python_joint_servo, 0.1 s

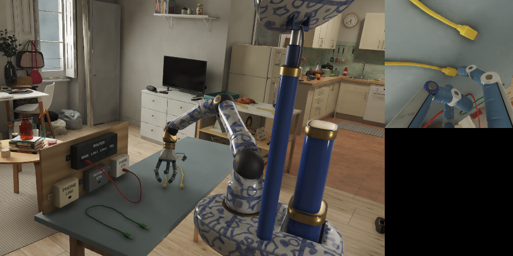R joints 52 57 38 85 -15 66 -127, 492 -155 31, -17 39 -90, -34 84 43, 38, tips 0 28 102, 23 13 147, -23 13 147. Torso joints 512. Base. Camera -215 1099 710, 41 -87 -27, -89 -44 8
arm.servo_j([0.908, 0.988, 0.659, 1.480, -0.262, 1.151, -2.220])
arm.gripper.move(0.038)
arm.move_thumb(0.000, 0.028, 0.102)
arm.move_index(0.023, 0.013, 0.147)
arm.move_middle(-0.023, 0.013, 0.147)
torso.move(0.512)
base.move(0.000, 0.000, 0.000)

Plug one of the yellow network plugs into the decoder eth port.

arm.servo_j([0.902, 1.014, 0.646, 1.484, -0.275, 1.119, -2.222])
arm.move_index(0.023, 0.014, 0.147)
